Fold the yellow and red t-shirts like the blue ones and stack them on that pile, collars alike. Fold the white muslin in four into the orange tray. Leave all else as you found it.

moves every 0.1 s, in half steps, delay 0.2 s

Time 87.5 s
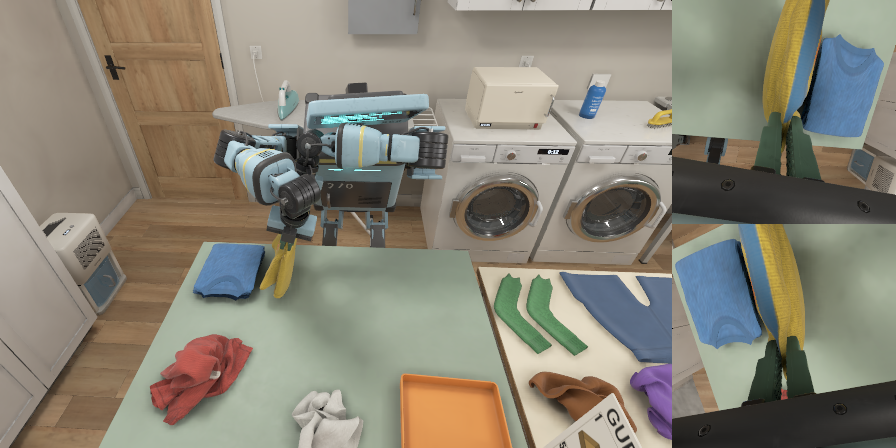C538 R464671439475593526596528494007e430624484 L467671472472593477404473506007e559622476

R544544496 L544544499
R545546497500500503500e535518484 L548546497502500501500
R548546497e542514485 L548546497500500503500
R548546497500498503500 L545546497500500503500
R545546497500498503500 L545546497500500503500e547518491
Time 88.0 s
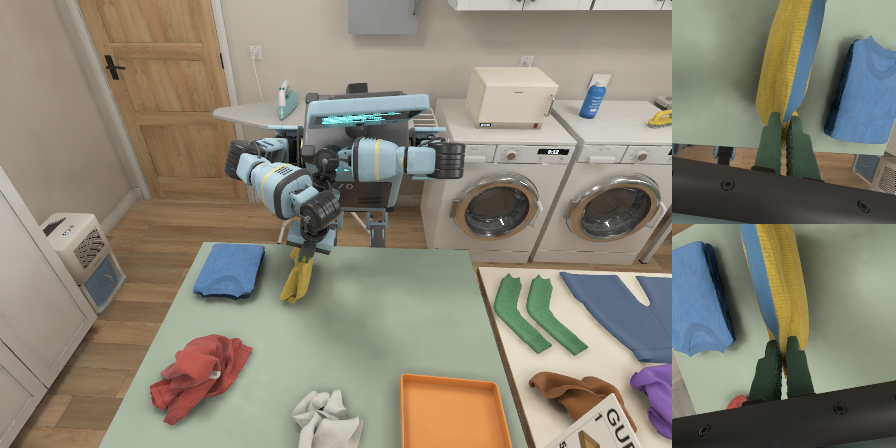C538 R475682438474593526596529493007e437630480 L478682471471593478404471506007e571627472

R545546497 L546546495e549518492
R548546497500500503500 L548546497503498502500e548520494
R546546495 L547546498502498504500
R545546497500500503500 L545546497
R542542497 L542542497
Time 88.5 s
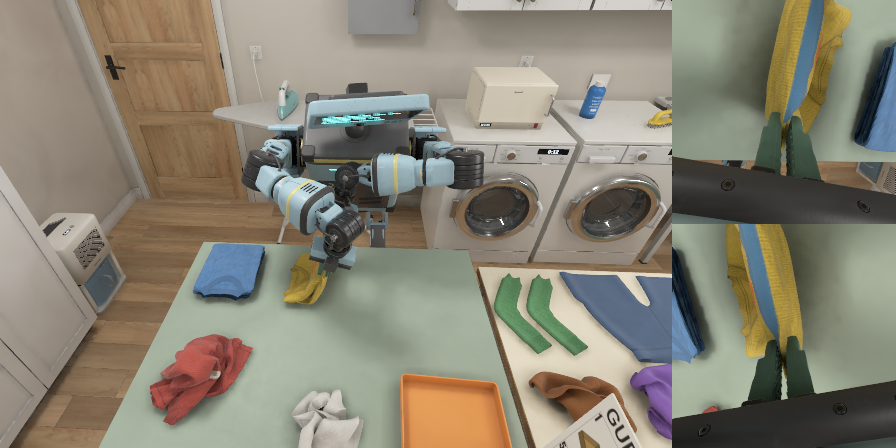C538 R488694438472592526595531494007e449636476 L490694470468592478405469506007e584632469

R540538498499498502500 L540538498
R538534497 L540534498
R540534498 L540534498
R540534498 L540534498
R540534498 L540534498
